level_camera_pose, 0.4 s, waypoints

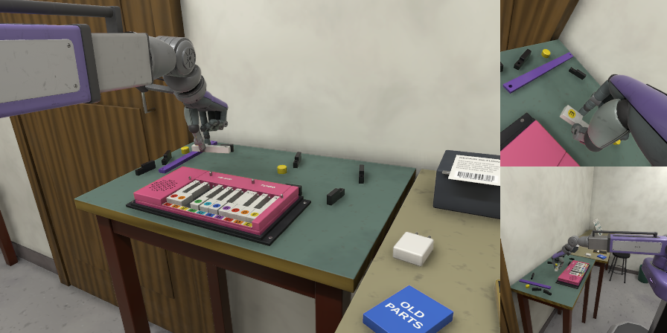R -121 269 835, 0 100 -1, 33 1 94, 1, tips 15 33 122, 16 64 122, 7 34 78, -8 29 70, -17 31 63. Base. Camera 1214, -3 37 93, 100 7 0
R470567459500600499533501594001t500500500i500500500m500500500r500500500l500500500 B500500500

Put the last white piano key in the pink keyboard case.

R469568440501600499472501596000t500504498i500496499r500500499l501500501
